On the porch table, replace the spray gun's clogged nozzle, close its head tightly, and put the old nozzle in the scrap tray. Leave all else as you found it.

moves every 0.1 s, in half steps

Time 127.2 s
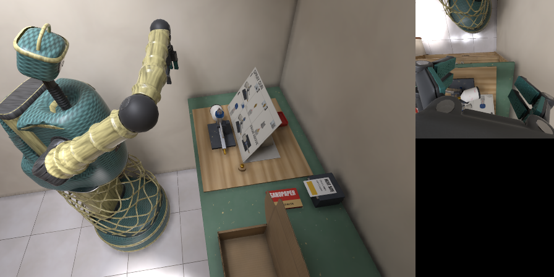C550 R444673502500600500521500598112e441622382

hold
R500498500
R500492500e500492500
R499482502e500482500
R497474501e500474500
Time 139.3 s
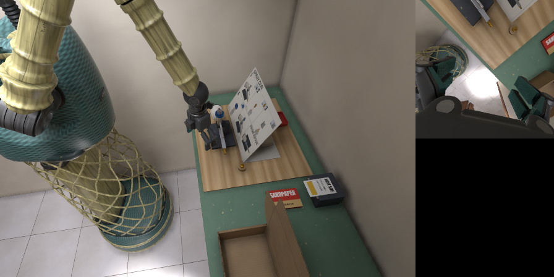C550 R485684411500600500563500422112e431518413

B524502572
R501500503 B523502568
R499500502 B522501565
B520501558
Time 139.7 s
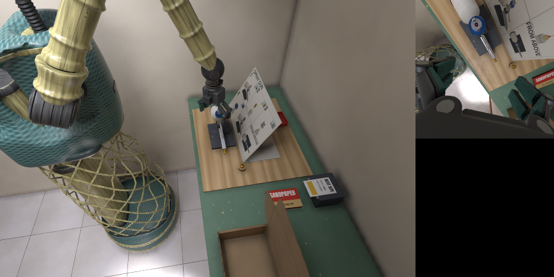C550 R499684445500600500578500437112e445519435

B516501548
B512501535
R497498496 B508500522
hold
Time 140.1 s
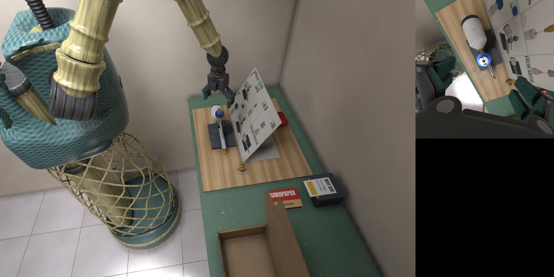C550 R503684464500600500585500447112e451519448

R498498495
hold
hold
hold
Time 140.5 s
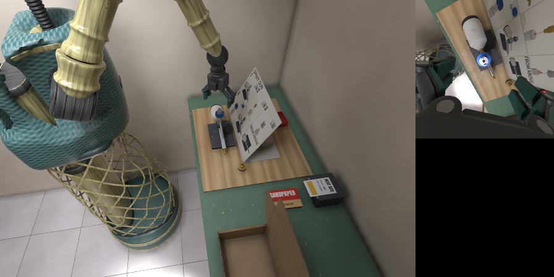C550 R503683463500600500585500447112e451518448

R500510509500500500460
R500524513500500500460
R500544513500500500460
R501562512500500500466
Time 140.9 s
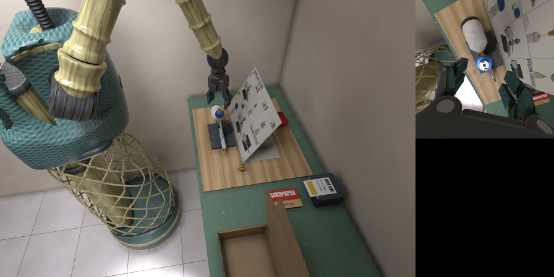C550 R503689466500600500585500447069e454522451

R499570506
R499568502
R500552500
R500534500
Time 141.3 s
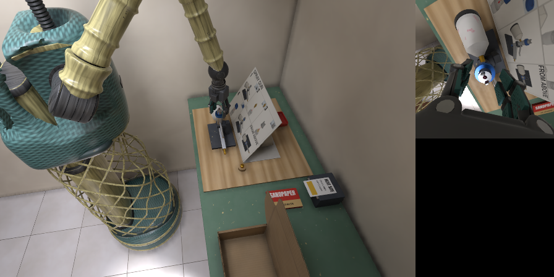C550 R503703466500600500585500447058e464532455

R498516499
hold
hold
R500498500500500500460
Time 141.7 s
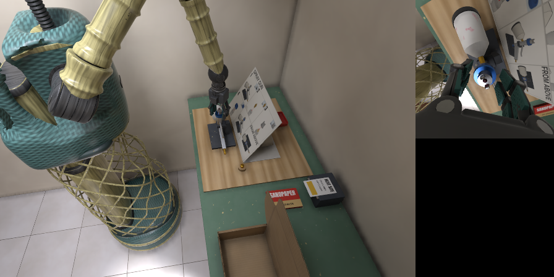C550 R503705466500600500585500447058e466534455

R500500500500500500460
R501500503500500500460
R502500501500500500490
R502500501501500498490
